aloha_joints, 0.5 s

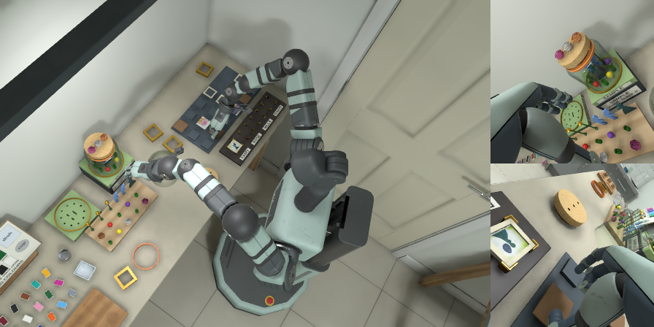R joints 145 49 -11 111 -5 -32 -108, 401 -314 44, -1 0 -100, 30 95 0, 36, tips 13 6 94, 12 73 95, 5 37 62, -8 34 55. L joints 152 -5 32 93 29 -23 7, 562 36 266, 0 0 -100, -100 0 0, 81, tips 13 10 103, 18 -89 104, 3 -89 105, -11 -90 102. Torso joints 702. Base. Camera 278 449 1526, -1 -41 -91, -95 -28 14
[2.656, -0.085, 0.557, 1.620, 0.507, -0.394, 0.119, 1.00, 0.013, 0.010, 0.103, 0.018, -0.089, 0.104, 0.003, -0.089, 0.105, -0.011, -0.090, 0.102, 2.532, 0.853, -0.188, 1.943, -0.090, -0.550, -1.885, 0.45, 0.013, 0.006, 0.094, 0.012, 0.073, 0.095, 0.005, 0.037, 0.062, -0.008, 0.034, 0.055, 0.702, 0.000, 0.000, 0.000]

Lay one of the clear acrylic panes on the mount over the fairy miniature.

[2.659, -0.083, 0.558, 1.623, 0.507, -0.394, 0.119, 1.00, 0.013, 0.010, 0.103, 0.018, -0.089, 0.104, 0.003, -0.089, 0.105, -0.011, -0.090, 0.102, 2.161, 0.791, 0.107, 1.397, -0.169, -0.832, -1.741, 0.45, 0.013, 0.006, 0.094, 0.012, 0.073, 0.095, 0.005, 0.036, 0.062, -0.009, 0.034, 0.055, 0.702, 0.000, 0.000, 0.000]
